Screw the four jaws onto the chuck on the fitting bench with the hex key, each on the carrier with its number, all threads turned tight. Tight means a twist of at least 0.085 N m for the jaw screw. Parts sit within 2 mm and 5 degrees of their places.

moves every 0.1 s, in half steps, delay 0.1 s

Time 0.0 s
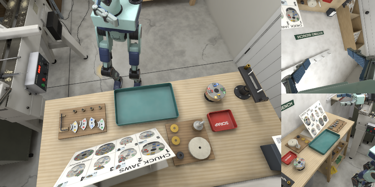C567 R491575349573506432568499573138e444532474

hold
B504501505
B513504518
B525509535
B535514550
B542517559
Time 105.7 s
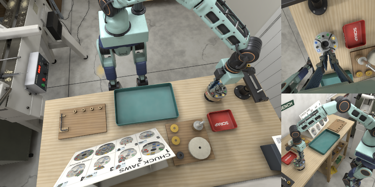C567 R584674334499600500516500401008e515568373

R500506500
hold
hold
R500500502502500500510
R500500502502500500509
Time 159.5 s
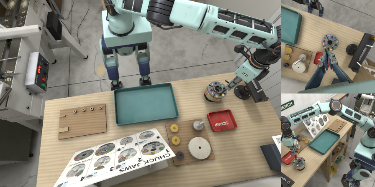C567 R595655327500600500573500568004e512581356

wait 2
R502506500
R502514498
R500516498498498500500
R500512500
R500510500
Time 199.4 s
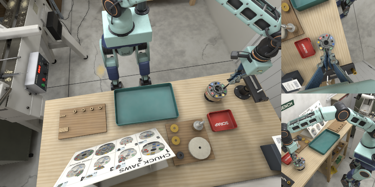C567 R602659337500600500497500600004e530571383

R500488500500446500500
R498498498502408502500
R498500498502392502500
R500500498502390500500
R500500500502388500500
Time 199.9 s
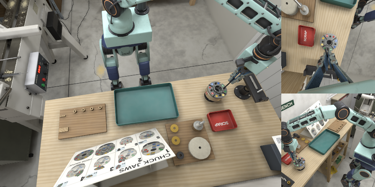C567 R602657337500600501427500568004e528571380

R500500498500390502500
R500500500500390502500
R500500500502392500500
R500500500502390500500
R500500498502388500500
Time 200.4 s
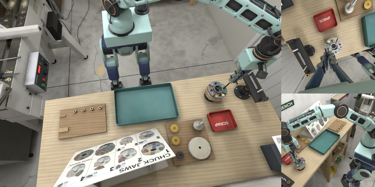C567 R602657337500600500404500471004e525572375

R500500500500390502500e488508478
R500500500500390502500
R500502500502390500500
R500502500502390500500
R500500500500390500500
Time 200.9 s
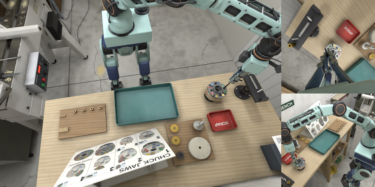C567 R602657337500600501467501405004e523574371

R500500500500390502500
R500500500500390502500
R500500500502390502500
R500500500502388500500
R500502500500396500500
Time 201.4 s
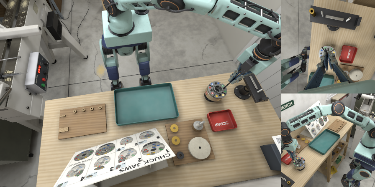C567 R602657337500600501573501432004e521576366

R500506500500436500500
R500508500
R500510500500498500500
R500510500
hold
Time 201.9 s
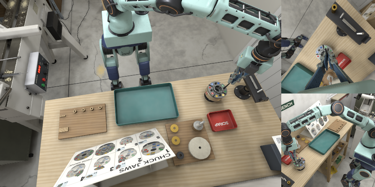C567 R602659337500600500589500455004e520577365

hold
R500502500500544500500
R500502500500590500500e503496508
R500502500498606500500
R500502500498606500500
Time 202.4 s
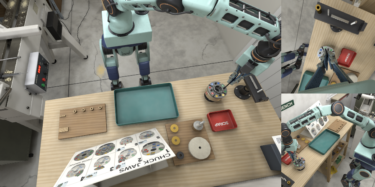C567 R602659337500600500562500422004e521577366

R500500500500608500500
R500500500500606500500
R500500502498606500500
R500500502498606500500
R500500500498608500500
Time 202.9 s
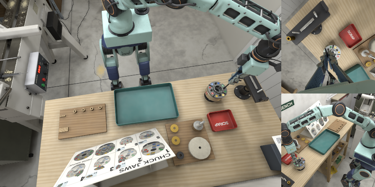C567 R602659337500600500466500406004e523574370

R500500500498608500500
R500500500498606498500
R500500500498608498500
R500500500500608498500e506496511
R500500500500606500500
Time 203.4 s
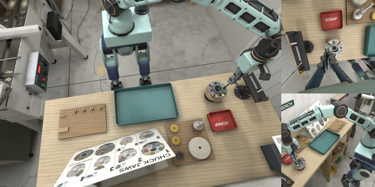C567 R602660337500600500401500489004e526572376

R500500502498606500500
R500498502498608500500
R500498502498608498500
R500498500498608498500
R500498502498608500500
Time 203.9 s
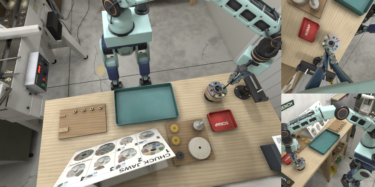C567 R602660337500600500431500572004e528571380

R500498502500606500500
R500498502500606498500
R500498502498598498500
R500490502498554500500
R500484500500500500500
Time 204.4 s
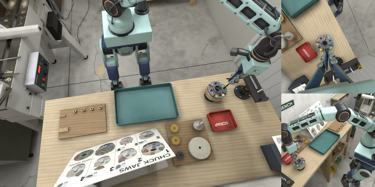C567 R602660337500600500517500598004e531571385

R500486500502444500500
R498498498502408502500
R500502498502392502500e486502476
R500502498502392502500
R500500498502390500500
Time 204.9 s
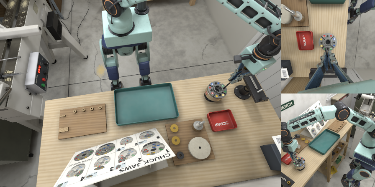C567 R602657337500600500451500587004e529571382

R500500500502390500500
R500498500500390500500
R500500500500390502500
R498500500500390502500
R500502500502390502500
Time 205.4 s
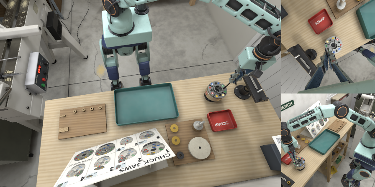C567 R602657337500600500400500491004e526572377

R500500500502392500500
R500500500502390500500
R500500500502390500500e488508478
R500500500500390502500
R500502500500390502500
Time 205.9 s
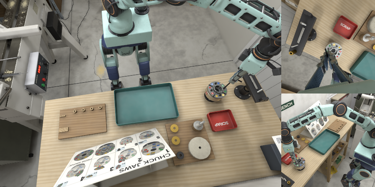C567 R602657337500600500458500409004e523573371

R500500500500390502500
R500500500502390500500
R500500498502390500500
R500500500502390500500
R500502500500398500500
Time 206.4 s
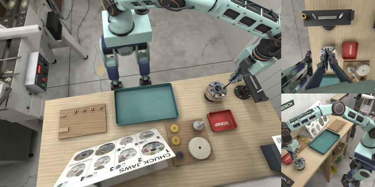C567 R602657337500600501548500412004e521575368

R500504500500436500500e494510487
R500508500500476500500
R500510500
R500510502
hold
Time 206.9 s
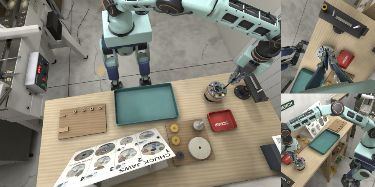C567 R602659337500600500578500438004e520577365

R500504500
R500502500
hold
R500502500500508500500
R500502500500542500500
R500502500500580500500
R500502500500600500500
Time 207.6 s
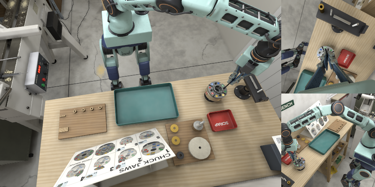C567 R602659337500600500569500428004e520577366

R500502500500602500500
R500502502498602500500
R500500502498602500500
R500500500500602500500
R500500500500600500500
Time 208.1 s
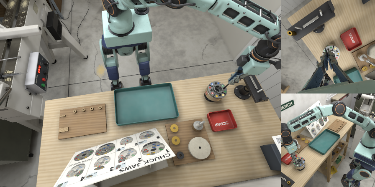C567 R602660337500600500471500404004e523574371

R500500500500602500500
R500500502498602500500
R500500502498602500500e508498511
R500500500500602500500
R500500500500602498500
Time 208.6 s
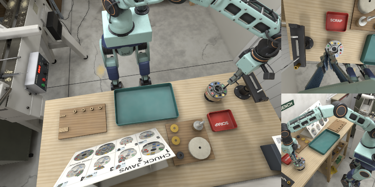C567 R602660337500600500408500461004e525573375

R500500500500602498500
R500500502498604500500
R500500502498602500500
R500500502498600500500
R500498500500602498500
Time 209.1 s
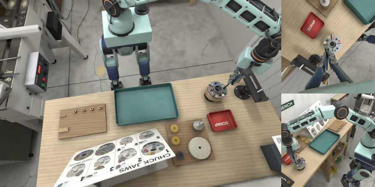C567 R602660337500600500421500562004e528572380

R500498500500602500500
R500498502500602500500
R500498502498602500500
R500498502498592498500
R500490502500550500500
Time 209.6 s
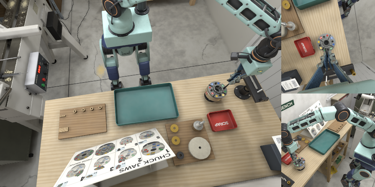C567 R602660337500600500506500600004e531571385

R500484502500498500500
R500488500500444500500
R498496498502408502500
R500500498502392502500
R500502498502390502500
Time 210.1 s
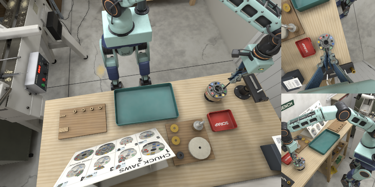C567 R602657337500600500481500598004e530571383

R500500500502388500500
R500500498502390500500
R500500498500392500500e486500478
R500502500500390500500
R500500500502390502500
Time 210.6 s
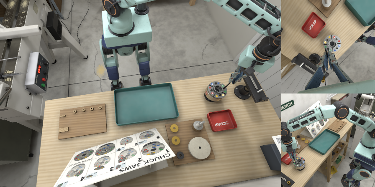C567 R602658337500600500403500523004e526571377

R498500500502390502500
R500500500500390500500
R500500500500390500500
R500500500500390502500
R500502498502390502500
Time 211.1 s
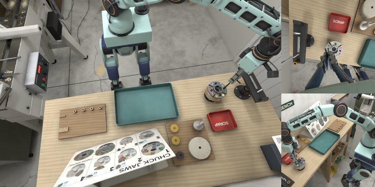C567 R602657337500600500425500434004e524572374

R500500500502390502500
R500500500502392500500
R500500500502390500500
R500500500500388500500e488510480
R500500500500388500500
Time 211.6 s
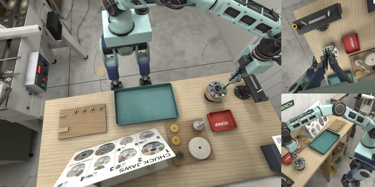C567 R602658337500600501518501402004e522575369

R500502500500396502500
R500504500500436500500
R500508500500478500500
R500510500
R500512502
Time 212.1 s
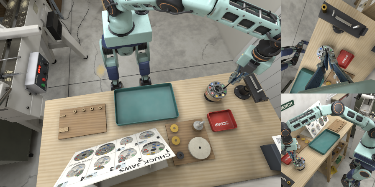C567 R602659337500600500578500438004e521577366

hold
R500502500
hold
hold
R500502500500544500500
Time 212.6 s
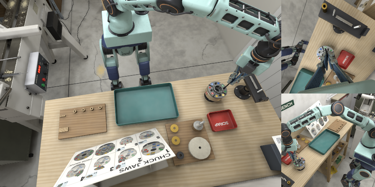C567 R602660337500600500578500438004e521577366

R500502500500586500500
R500502500500600500500
R500502500498602500500
R500502502498602500500
R500502502498602500500
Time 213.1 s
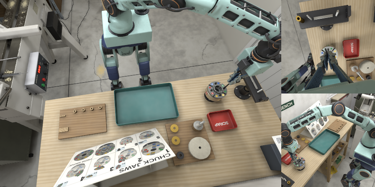C567 R602660337500600500510500400004e523575370

R500500500500602500500
R500500500500602498500
R500500500498602500500e506496511
R500500502498602500500
R500500500500602500500
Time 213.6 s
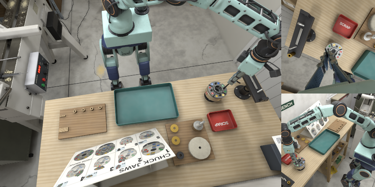C567 R602660337500600500430500429004e524573373

R500500500500602498500
R500500502500602500500
R500500502498600500500
R500500502498600500500
R500500502500602500500
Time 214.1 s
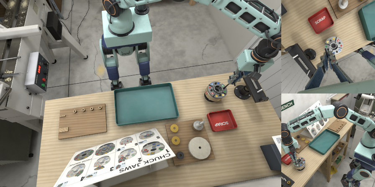C567 R602660337500600500402500518004e527572377

R500500500500604500500
R500500502498602500500
R500498502498602500500
R500498502498602498500
R500498502500602498500
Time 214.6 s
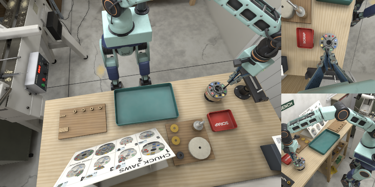C567 R602660337500600500459500591004e530572382

R500498502500594500500
R500490502
R500484502500498500500
R498486502500444500500
R497496496500408500500
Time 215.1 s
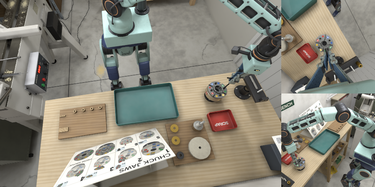C567 R602658337500600500510500600004e531571385

R499502496502392502500
R500500500502390502500
R500500500502390502500e486504476
R500500500502392500500
R500500498502392500500
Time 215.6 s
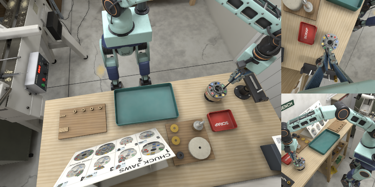C567 R602658337500600500427500568004e528571380

R500500500502388500500
R500500500500390502500
R500500500500390502500
R500500500502390500500
R500500500502390500500
